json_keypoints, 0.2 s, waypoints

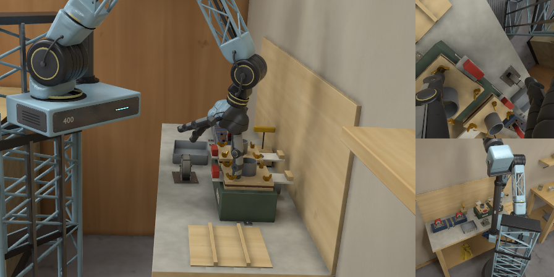R 483 231 170, -35 3 -94, -94 5 35, 152, tips 0 -91 177, 30 125 157, 0 91 178, -30 123 158. Camera 1332 -962 672, -57 77 -30, 79 61 6
{"arm": {"points": [524.0, 228.0, 282.2, 563.3, 227.0, 139.8, 401.9, 235.0, 199.5], "thumb": [0.0, -91.0, 176.8], "index": [30.3, 124.9, 156.9], "middle": [0.0, 91.0, 178.3], "ring": [-30.3, 123.5, 158.1]}}

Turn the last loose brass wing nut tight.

{"arm": {"points": [526.4, 227.1, 282.1, 565.4, 222.0, 139.7, 405.0, 242.4, 199.3], "thumb": [0.0, -100.0, 172.2], "ring": [-30.3, 125.6, 156.0]}}
